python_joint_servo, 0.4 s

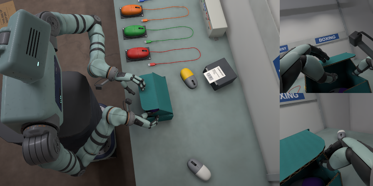R joints 11 12 -32 127 -8 -91 140, 473 -120 98, 73 44 -52, 52 -86 1, 1, tips 13 31 104, 17 46 105, 4 44 104. L joints 39 37 -64 137 -10 -78 122, 406 -15 169, 53 -63 -57, -76 -5 -65, 42, tips 12 -13 104, 18 -66 105, 4 -69 105. Torso joints 232. Base. Camera 362 -393 1182, 5 34 -94, 99 -14 0
right.servo_j([0.189, 0.209, -0.551, 2.224, -0.139, -1.584, 2.446])
right.gripper.move(0.001)
right.move_thumb(0.013, 0.031, 0.104)
right.move_index(0.017, 0.046, 0.105)
right.move_middle(0.004, 0.044, 0.104)
left.servo_j([0.688, 0.652, -1.125, 2.384, -0.177, -1.362, 2.131])
left.gripper.move(0.042)
left.move_thumb(0.012, -0.013, 0.104)
left.move_index(0.018, -0.066, 0.105)
left.move_middle(0.004, -0.069, 0.105)
torso.move(0.232)
base.move(0.000, 0.000, 0.000)

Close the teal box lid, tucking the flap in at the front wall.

right.servo_j([0.189, 0.219, -0.549, 2.217, -0.121, -1.571, 2.441])
right.gripper.move(0.000)
right.move_thumb(0.014, 0.041, 0.101)
right.move_index(0.017, 0.040, 0.102)
right.move_middle(0.004, 0.041, 0.104)
left.servo_j([0.743, 0.761, -1.199, 2.293, -0.300, -1.133, 2.140])
left.gripper.move(0.039)
left.move_thumb(0.013, -0.013, 0.104)
left.move_middle(0.003, -0.062, 0.104)
torso.move(0.231)
